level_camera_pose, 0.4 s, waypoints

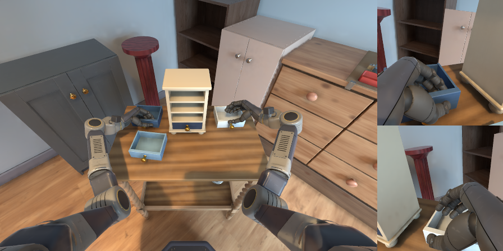R 179 514 518, -76 64 12, -9 -27 96, 42, tips 14 18 125, 21 75 125, 4 75 125, -12 76 122, -28 77 110. L -174 565 531, 76 64 11, -10 28 -95, 10, tips 15 -31 124, 21 -58 125, 4 -54 125, -12 -52 122, -27 -54 110. Base. Head 0 48. Camera 1349, 0 75 67, 100 0 0
R545628380424564512491473596042t500500500i500500500m500500500r500500500l500500500 L456641383576564511490528405010t500500500i500500500m500500500r500500500l500500500 B500500500 E500500

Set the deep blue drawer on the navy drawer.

R546628381425565511491473596042 L456641383576564511490528405000t502476492i499512496m501507496l499501499 E501500
